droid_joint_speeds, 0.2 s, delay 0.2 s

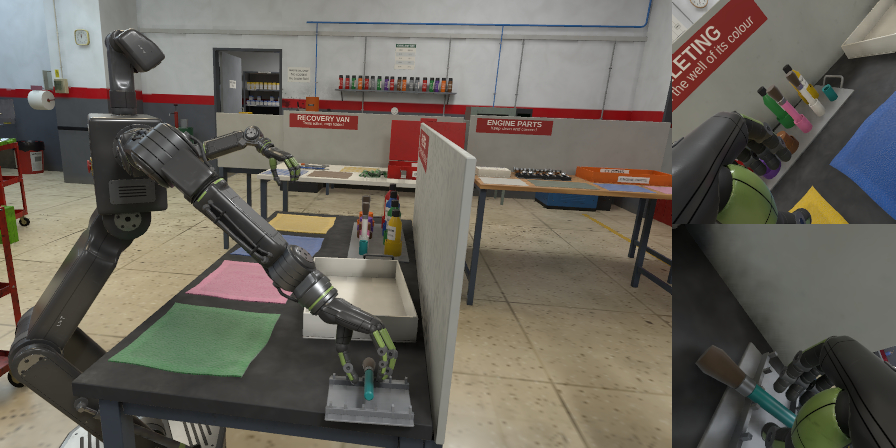R joints 12 98 -60 70 -153 12 -104, 311 -805 39, -3 -39 -92, 85 -50 18, 30, tips 15 24 124, 21 69 126, 4 69 125, -12 70 121, -28 72 110. L joints 61 49 -46 88 97 -61 -33, 568 193 200, 17 -26 -95, -51 80 -31, 48, tips 15 -15 125, 21 -79 125, 4 -78 125, -12 -79 121, -28 -81 109. Torso joints 438. Base. Camera -73 -1372 481, 47 85 -25, 88 -47 4

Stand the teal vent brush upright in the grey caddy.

[-0.01, 0.00, 0.01, -0.01, 0.01, 0.00, -0.01, 0.69, 0.000, 0.000, 0.000, 0.000, 0.000, 0.000, 0.000, 0.000, 0.000, 0.000, 0.000, 0.000, 0.000, 0.000, 0.000, 0.00, 0.00, 0.00, 0.00, 0.00, 0.00, 0.00, 0.50, 0.000, 0.000, 0.000, 0.000, 0.000, 0.000, 0.000, 0.000, 0.000, 0.000, 0.000, 0.000, 0.000, 0.000, 0.000, 0.000, 0.000, 0.000, 0.00]
